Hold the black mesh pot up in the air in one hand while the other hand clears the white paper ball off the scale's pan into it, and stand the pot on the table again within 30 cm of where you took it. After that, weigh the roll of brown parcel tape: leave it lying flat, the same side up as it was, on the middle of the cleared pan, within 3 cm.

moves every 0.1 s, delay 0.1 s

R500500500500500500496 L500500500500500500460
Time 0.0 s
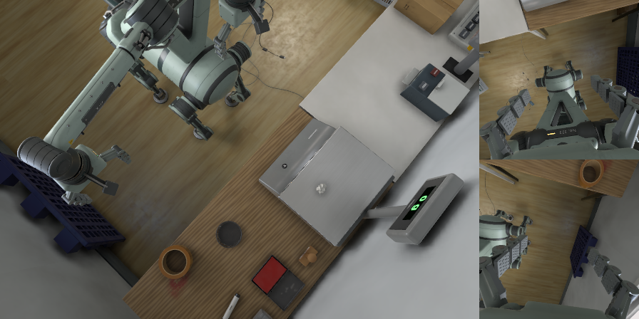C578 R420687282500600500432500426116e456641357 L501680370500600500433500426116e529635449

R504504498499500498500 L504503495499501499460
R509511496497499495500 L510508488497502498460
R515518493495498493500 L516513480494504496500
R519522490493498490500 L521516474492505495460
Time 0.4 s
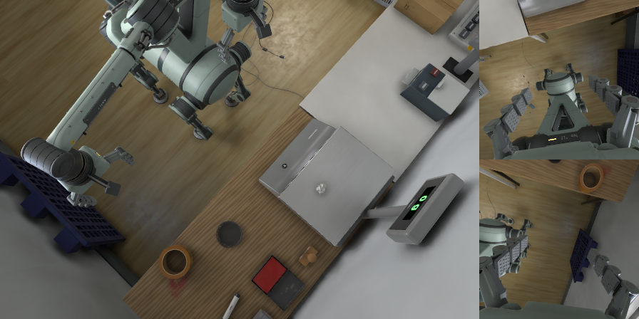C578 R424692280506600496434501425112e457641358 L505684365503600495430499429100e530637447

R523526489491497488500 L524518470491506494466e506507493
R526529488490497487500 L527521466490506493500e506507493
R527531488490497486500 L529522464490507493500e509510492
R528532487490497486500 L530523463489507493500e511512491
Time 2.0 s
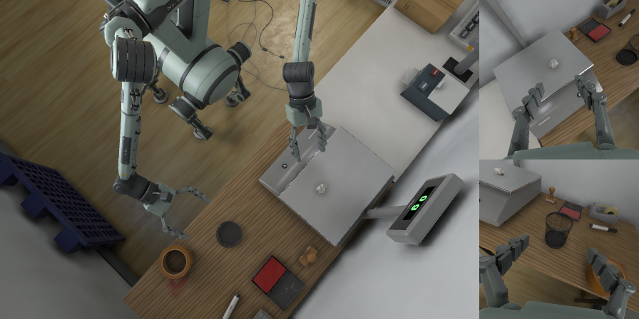C578 R469745258577547457451500413112e444651335 L552721303524573436407499464066e546665427

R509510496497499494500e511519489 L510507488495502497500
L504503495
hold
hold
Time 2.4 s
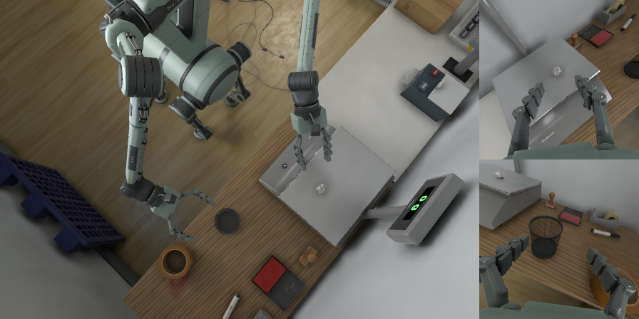C578 R472747257580542457452500412112e447656332 L555723300524569432406500466066e546667425

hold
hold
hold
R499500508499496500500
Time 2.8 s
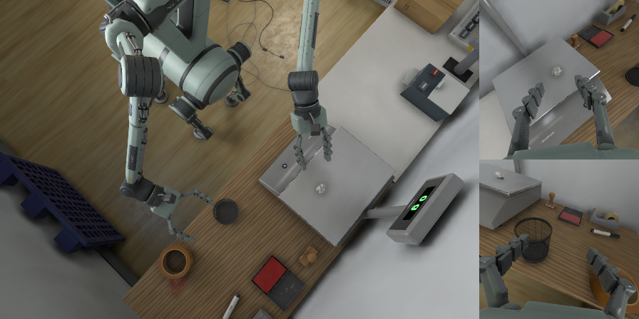C578 R472747257580542457452500412112e447656332 L555723300524569432406500466066e546667426

R499501516499492501500
R503504519500490501500
R509508520500489500500
R512510517500490500500
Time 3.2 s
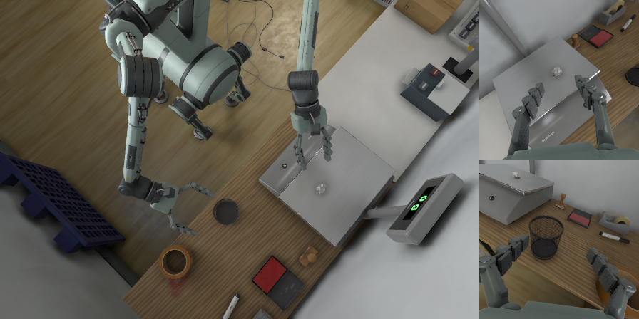C578 R473749265585543468465499406112e447657332 L555723300524569432406500466066e546667426

R512509512500492500500e510510498
R508505506e510508499
Re504504499
hold
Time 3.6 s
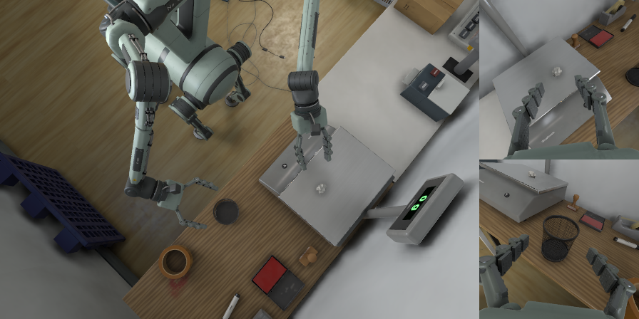C578 R477751268587542474472499404112e450660331 L555723300524569432406500466066e546667426

L500500500
R501500500
R507503498e510508501
R514507496501500500500e521516502
R519510495e524520503
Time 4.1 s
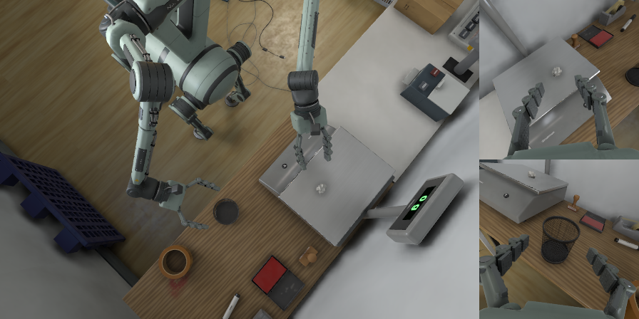C578 R480753267587543474472500404112e455663332 L555723300524569432406500466066e546667426

R520509495500500499500e524520504
R518509496e523520505
R516507496500500500460e520519505
R512506496e515514505
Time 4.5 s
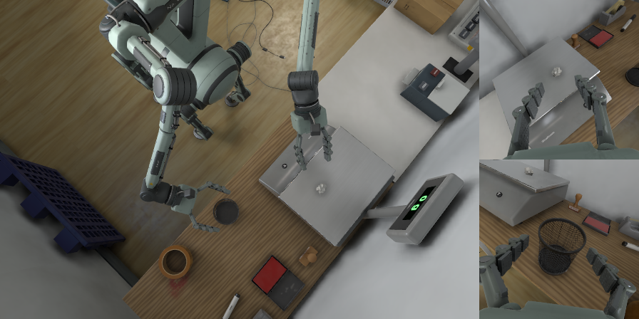C578 R488757265587542475472500404112e465672334 L555723300524569432406500466066e546667425

R509504497e511512503
R505503499
hold
hold
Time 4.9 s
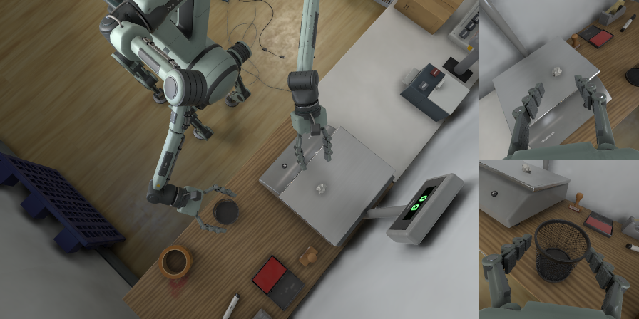C578 R490758264587542475472500404093e468675335 L555723300524569432406500466066e546667426

R500500500500500500460
R500500500500500500461
hold
hold
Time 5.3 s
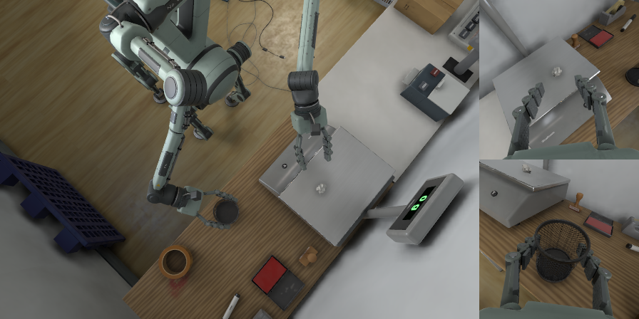C578 R490758264587542475472500404076e468675335 L555723300524569432406500466066e546667426

hold
hold
R501489501e506499507
R504478504e512496515
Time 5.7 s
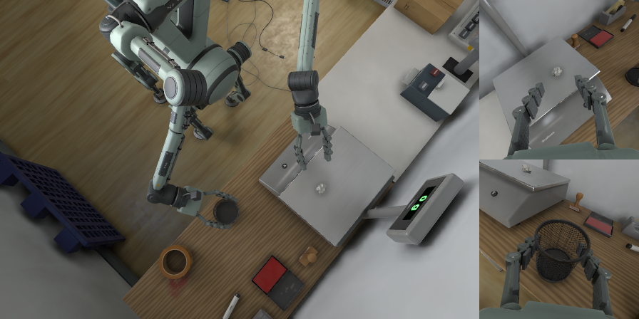C578 R490757264587542475472501404076e469675336 L555723300524569432406500466066e546667426

R511470511499498500500e513488521
R516468517499496499500e510482523
R521468523500495499500
R524470526500494500500
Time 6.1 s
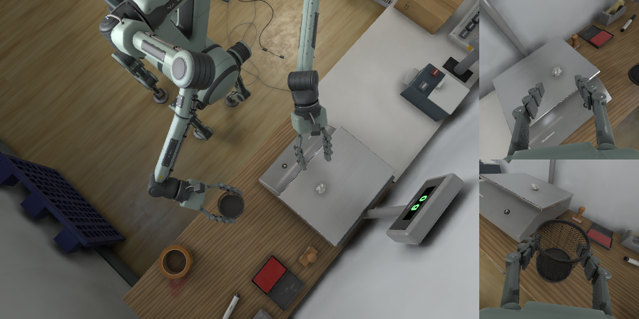C578 R497743271588542478476500403076e474667346 L555723300524569432406500466066e546667425

R523474524500495500500
R517481518501496500500
R509490509
hold
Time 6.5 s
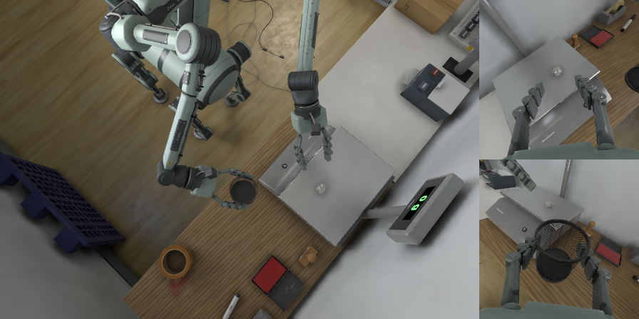C578 R505734279589543483481500402076e477662356 L555723300524569432406500466066e546667425

R500499500
hold
L501501499
L504506495
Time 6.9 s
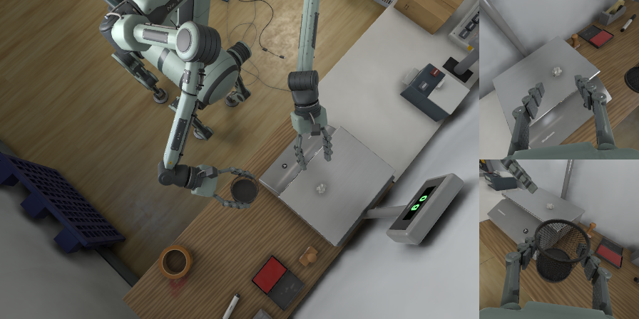C578 R505734279589542484482501402076e477662356 L555723300524569432406500466066e546667425

L507513490500501500500
L510518485
L511521482
L509521482
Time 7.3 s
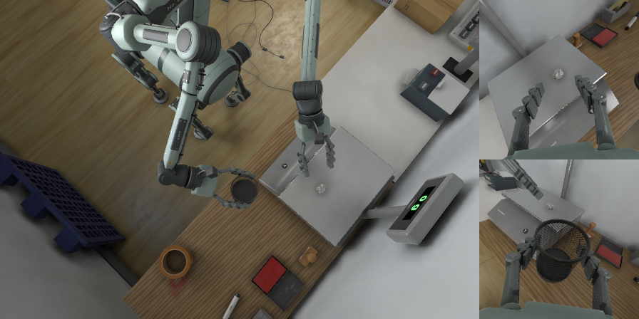C578 R505734279589542484482501402076e477662356 L559731294524570432406500467066e546675420

L507519483
L506515484
R500500500 L505513486500500500462
L504511490
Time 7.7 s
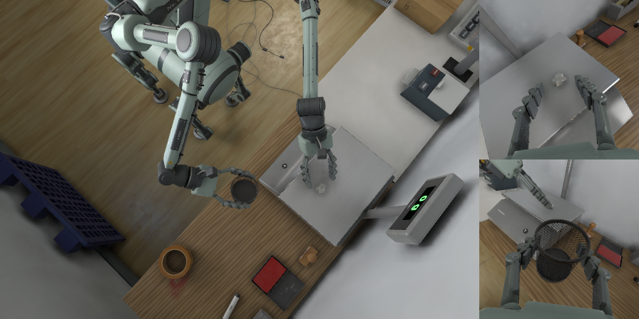C578 R505734279589542484482501402076e477662356 L562738287523570432406500467066e543684412

L503508493
L501504496
hold
hold
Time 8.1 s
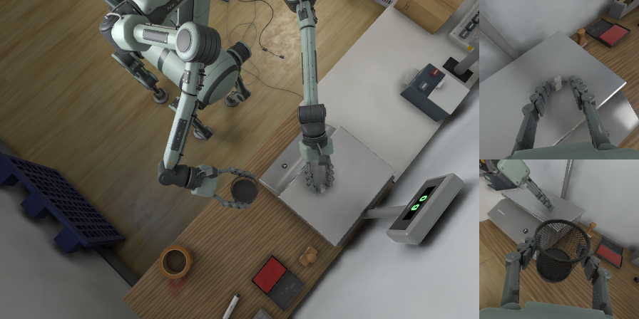C578 R505734279589542484482501402076e477662356 L562740285523570432406500467031e542687410

L500500500500500500468
hold
L500500500
hold
